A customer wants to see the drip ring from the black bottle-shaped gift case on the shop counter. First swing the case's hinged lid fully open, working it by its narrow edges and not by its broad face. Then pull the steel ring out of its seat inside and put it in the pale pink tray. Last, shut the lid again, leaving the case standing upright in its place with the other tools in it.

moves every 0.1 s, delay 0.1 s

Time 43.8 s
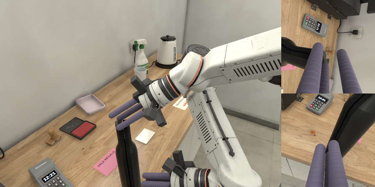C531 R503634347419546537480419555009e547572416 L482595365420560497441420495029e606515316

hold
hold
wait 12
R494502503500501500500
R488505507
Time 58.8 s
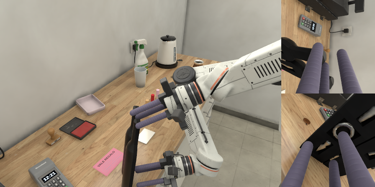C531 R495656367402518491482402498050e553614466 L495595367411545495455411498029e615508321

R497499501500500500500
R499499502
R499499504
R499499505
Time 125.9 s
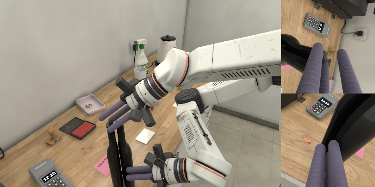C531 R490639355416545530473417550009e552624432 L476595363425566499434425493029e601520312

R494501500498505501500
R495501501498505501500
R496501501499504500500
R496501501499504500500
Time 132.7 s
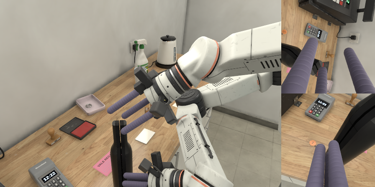C531 R490637349419545538481419556009e551617422 L486583349421562496439421496052e616510302

R510473504504492497508 L510491454499499502500
R504470511505489496500e496495521 L510491454
R500467515507487496511e498501525 L510491454499499502500
R499467515507486496500 L510491454
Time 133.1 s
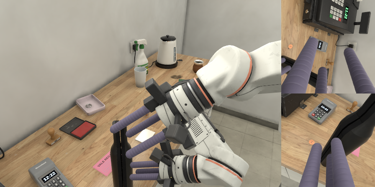C531 R495626350416546530472417548020e547609428 L491579328420559495441419496052e625509288

R499467515507485496512 L511491456499499502500
R499466515507485496500 L509492462e515507474
R499466515507486497511 L507494472500500501500
R499467515507486497500 L504497485500500501500
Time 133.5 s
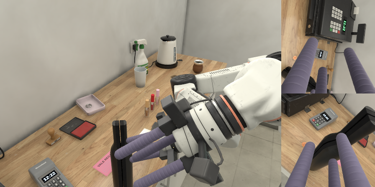C531 R494611356414549516457415530043e547608440 L495575308418557494444418496052e635511275

R499467515507486496512e501498519
R500467516507486496500e501496517
R500468516507486496507e501494516
R500472513506488497500
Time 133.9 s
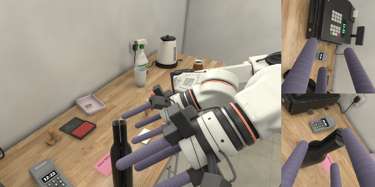C531 R493596362415553502448415509065e547605449 L496575304417556494444417496052e637512272

R501479509504491498500
R501488505502495499500e501496508
hold
hold
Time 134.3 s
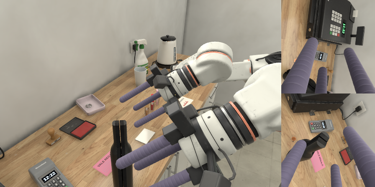C531 R493587367417556494444417496072e547602455 L496575305417556494444417496052e637511272

hold
L501499500
hold
R502498501
hold
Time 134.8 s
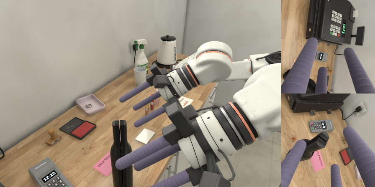C531 R492587367417556494444417496072e547601455 L496575304417556494444417496052e637511272

hold
hold
R493511499501500500483
R484522497501500500476
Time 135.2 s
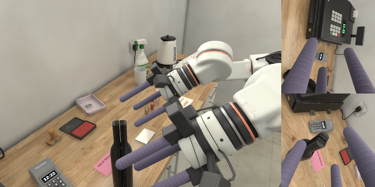C531 R492587367417556494445417496072e547601455 L496575304417556494444417496052e637511272

R481523497
R483518498500500500496
R486513499
R488509500500500501467e503516494
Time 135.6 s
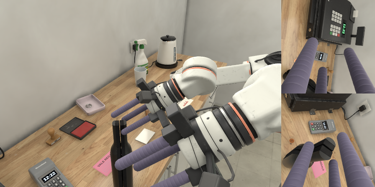C531 R484597365418556495444417495047e548608454 L496575304417556494444417496052e637511272

R493505500
R497503500
R498504500
R498505500
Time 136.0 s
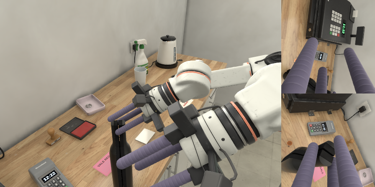C531 R481599365417555495445417495032e549612452 L496575304417556494444417496052e637512272

R498504500
R499503500
R499500500
R500497501
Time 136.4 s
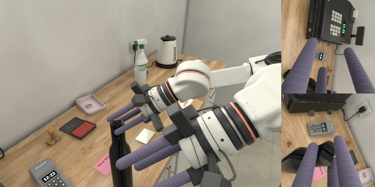C531 R480599365417556495445417495032e549612452 L496575304417556494444417496052e637512272

R501496501
hold
hold
hold
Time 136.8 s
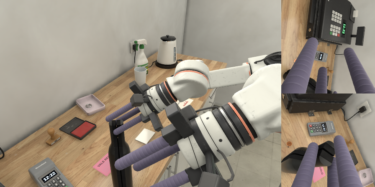C531 R480598365417556495444417495032e549611452 L496575304417556494444417496052e637512272

hold
R501497500
R501492501
R501487504
R499487517499502500500
